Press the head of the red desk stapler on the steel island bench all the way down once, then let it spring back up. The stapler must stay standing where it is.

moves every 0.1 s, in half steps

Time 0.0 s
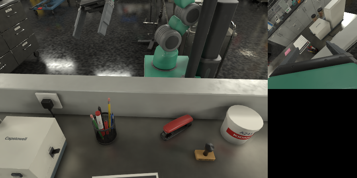C542 R460559378480563425417529547110e547534467

R500500500500500500460
R511506494503498499460
R531514483506494496460
R553526468511490494500
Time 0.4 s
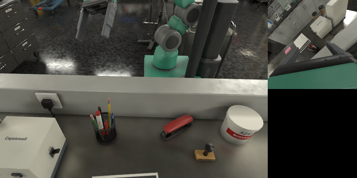C542 R464561376483565426416529545105e547534468

R572538459516486494500
R581546452517486492460
R587550450517484490460
R584550451517484490460
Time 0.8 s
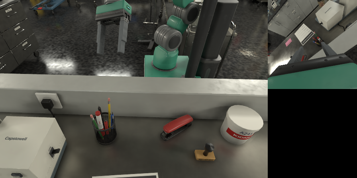C542 R481570366494574433413529540069e548535469

R583552453517484490460
R582554455517484490460
R581556454517484490460
R578558455519484491460
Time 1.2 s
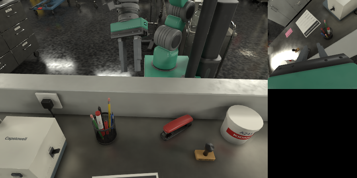C542 R498581357506582443411530534033e544535467

R580558456519484491463
R576560459517484490500
R575564458517484490500
R572566459516484489500
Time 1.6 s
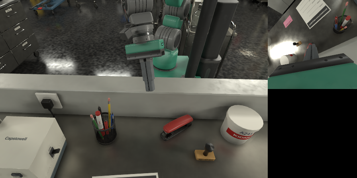C542 R512593349516588455409531529001e539536459

R570568463516484489500
R567572466517484490500
R564578467517484492500
R551572472514486493500
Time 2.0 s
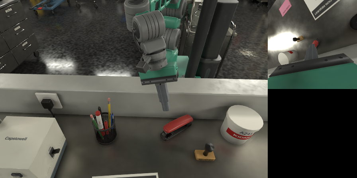C542 R527610341527592470408534522000e534539447

R538558482511490494500
R522534490507494494500
R509514495
hold
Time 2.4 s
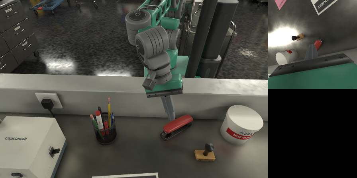C542 R531616339531592476409536520000e532541440

hold
hold
R505518498
R512536497
